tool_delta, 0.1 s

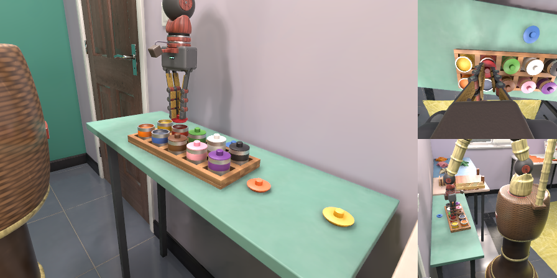R -80 177 691, 0 100 0, 79 0 -61, 14. Camera 275, 1 35 94, 100 -4 0

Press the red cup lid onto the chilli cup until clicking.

R501501517500501500495
